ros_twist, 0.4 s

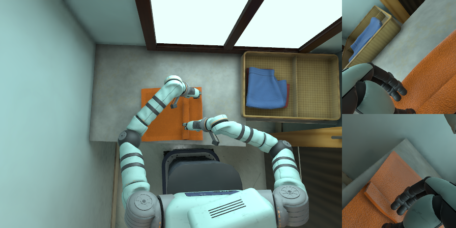R 347 34 786, 1 4 -100, 15 99 4, 23, tips 13 19 105, 18 54 106, 4 56 105. L 498 24 786, 0 4 -100, 1 100 4, 23, tips 13 -20 104, 18 -55 105, 4 -55 105. Base. Camera 280 139 1989, 11 -1 -99, -5 -100 0

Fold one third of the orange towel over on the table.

right_twist: {linear: {x: 0.001, y: -0.017, z: -0.010}, angular: {x: 0.00, y: 0.00, z: 0.00}}
right_gripper: {position: 0.008}
right_thumb: {thumb_x: 0.000, thumb_y: 0.014, thumb_z: 0.000}
right_index: {index_x: 0.000, index_y: -0.009, index_z: 0.000}
right_middle: {middle_x: 0.000, middle_y: -0.014, middle_z: 0.000}
left_twist: {linear: {x: -0.003, y: -0.019, z: -0.010}, angular: {x: 0.00, y: 0.00, z: 0.00}}
left_gripper: {position: 0.009}
left_thumb: {thumb_x: 0.000, thumb_y: -0.011, thumb_z: 0.000}
left_index: {index_x: 0.000, index_y: 0.015, index_z: 0.000}
left_middle: {middle_x: 0.000, middle_y: 0.015, middle_z: 0.000}
cmd_vel: {linear: {x: 0.000, y: 0.000}, angular: {z: 0.000}}
